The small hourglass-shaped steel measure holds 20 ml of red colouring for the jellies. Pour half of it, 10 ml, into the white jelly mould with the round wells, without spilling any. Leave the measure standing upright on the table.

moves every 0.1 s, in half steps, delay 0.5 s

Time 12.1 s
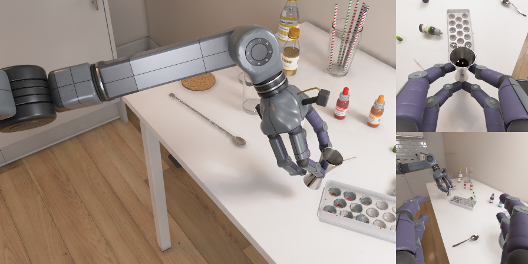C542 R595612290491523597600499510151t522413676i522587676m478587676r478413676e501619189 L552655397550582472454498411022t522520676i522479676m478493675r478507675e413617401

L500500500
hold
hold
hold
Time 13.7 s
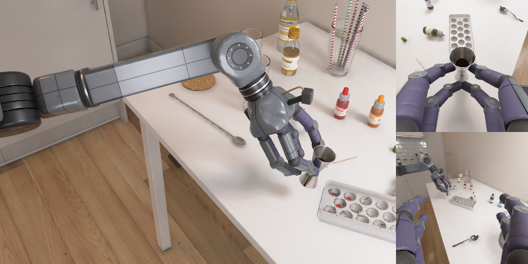C542 R595612290491523597600499510151t522413676i522587676m478587676r478413676e501619189 L550655398554579471455499411022t522520676i522479676m478493675r478507675e410618401

hold
hold
hold
hold
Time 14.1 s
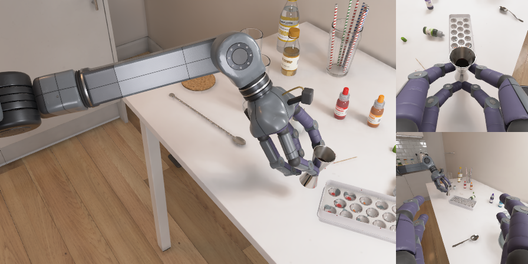C542 R595612290491523597600499510151t522413676i522587676m478587676r478413676e501619189 L550655398554579471455499411022t522520676i522479676m478493675r478507675e410618401

hold
hold
hold
hold
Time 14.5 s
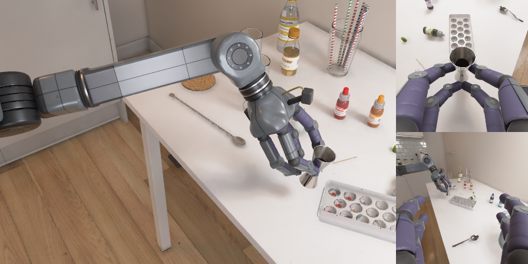C542 R595612290491523597600499510151t522413676i522587676m478587676r478413676e501619189 L550655398554579471455499411022t522520676i522479676m478493675r478507675e410618401

hold
hold
hold
hold
